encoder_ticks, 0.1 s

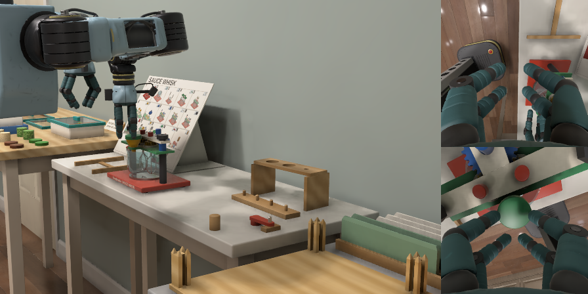R joints 94 1 -101 80 -85 81 21, 436 75 148, 1 -1 -100, -54 -84 0, 35, tips 19 -26 130, 19 25 129, -19 13 129, -19 -12 129. L joints 125 62 -121 122 -77 82 43, 398 237 221, 0 0 -100, 98 -20 0, 22, tips 19 19 131, 19 -19 131, -19 -19 131, -19 19 131. Torso joints 717. Base. Camera -625 -1356 430, 69 70 -18, 71 -71 0
3113,2057,903,2957,1078,2964,2285,35,19,-26,130,19,25,129,-19,13,129,-19,-12,129,3468,2755,666,3439,1175,2980,2537,22,19,19,131,19,-19,131,-19,-19,131,-19,19,131,717,0,0,2048

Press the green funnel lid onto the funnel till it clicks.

3110,2059,906,2953,1085,2966,2278,20,18,-24,130,19,21,130,-19,13,130,-19,-13,130,3468,2754,667,3437,1177,2981,2536,22,18,20,131,19,-19,131,-19,-19,131,-19,18,131,716,0,0,2048
